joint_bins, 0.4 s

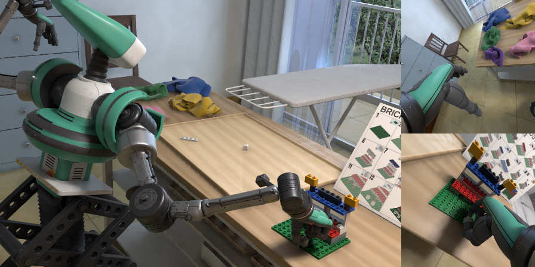R joints 148 130 -95 82 87 -84 -43, 249 -721 12, 2 0 -100, 99 -10 2, 4, tips 18 33 106, 19 59 108, 6 44 63, -10 43 56, -22 42 51. L joints 115 132 -32 122 111 -111 21, 196 471 289, -2 0 -100, -90 -43 2, 96, tips 15 12 123, 21 -106 124, 4 -106 125, -13 -107 122, -28 -104 102. Torso joints 112. Base. Camera -658 -1230 719, 66 65 -39, 72 -69 5

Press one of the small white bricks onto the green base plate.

128 129 127 129 128 129 128 11 127 119 131 127 137 132 128 128 128 128 128 128 128 128 128 128 128 128 128 128 128 128 255 128 128 128 128 128 128 128 128 128 128 128 128 128 128 128 128 128 128 128
